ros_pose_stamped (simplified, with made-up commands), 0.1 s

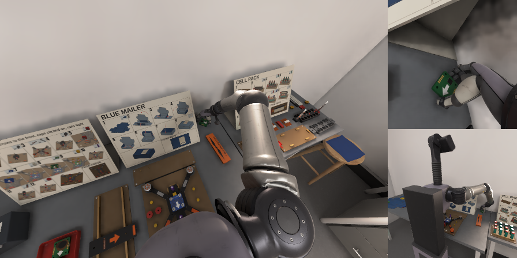R 576 -284 2, 1 1 -100, 72 69 1, 57, tips 12 2 104, 20 71 105, 5 73 105, -8 34 55. Base. Head -22 55. Camera 116 -28 665, 53 -21 -82, -38 -93 0
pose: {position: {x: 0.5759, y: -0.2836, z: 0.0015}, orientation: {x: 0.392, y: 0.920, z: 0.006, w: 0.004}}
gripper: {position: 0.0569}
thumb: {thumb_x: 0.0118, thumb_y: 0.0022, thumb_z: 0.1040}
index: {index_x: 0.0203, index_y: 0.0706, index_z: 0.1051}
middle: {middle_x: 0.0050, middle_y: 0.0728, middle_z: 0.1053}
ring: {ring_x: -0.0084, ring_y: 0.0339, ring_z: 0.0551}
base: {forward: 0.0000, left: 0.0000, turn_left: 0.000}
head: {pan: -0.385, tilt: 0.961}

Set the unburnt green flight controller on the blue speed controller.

pose: {position: {x: 0.5759, y: -0.2828, z: -0.0021}, orientation: {x: 0.392, y: 0.920, z: 0.012, w: 0.004}}
gripper: {position: 0.0389}
thumb: {thumb_x: 0.0128, thumb_y: 0.0086, thumb_z: 0.1040}
index: {index_x: 0.0203, index_y: 0.0651, index_z: 0.1051}
middle: {middle_x: 0.0050, middle_y: 0.0678, middle_z: 0.1054}
ring: {ring_x: -0.0084, ring_y: 0.0344, ring_z: 0.0543}
base: {forward: -0.0001, left: 0.0000, turn_left: 0.000}
